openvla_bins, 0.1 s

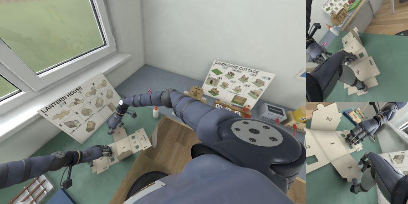R -256 198 723, -13 68 72, -61 52 -60, 30, tips 15 15 108, 16 78 107, 6 44 74, -10 40 66, -21 39 60. L -304 339 603, 2 64 76, -85 41 -33, 94, tips 15 9 124, 21 -101 125, 5 -100 124, -13 -102 122, -28 -101 104. Base. Camera 691, 0 -66 -75

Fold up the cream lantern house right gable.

129 125 121 121 124 130 72 128 128 128 128 128 128 128 128 128 128 128 128 128 128 128 128 128 128 128 128 128 246 128 128 128 128 128 128 128 128 128 128 128 128 128 128 128 128 128 128
